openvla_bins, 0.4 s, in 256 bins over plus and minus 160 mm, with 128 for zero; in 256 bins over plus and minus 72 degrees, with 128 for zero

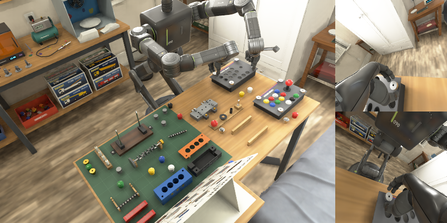R 274 -228 1418, 9 71 70, -41 -61 68, 33, tips 15 23 125, 24 70 126, 6 71 126, -10 40 66, -22 39 59. L 501 -265 1424, 10 71 70, -26 70 -67, 33, tips 14 -23 124, 24 -71 125, 6 -70 126, -10 -40 66, -21 -39 60. Base. Camera 1735, -10 -70 -70

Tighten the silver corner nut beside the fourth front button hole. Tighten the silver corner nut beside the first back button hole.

128 130 130 128 128 128 88 128 128 128 128 128 128 128 128 128 128 128 128 128 128 128 129 129 130 128 128 128 88 128 128 128 128 128 128 128 128 128 128 128 128 128 128 128 128 128 128
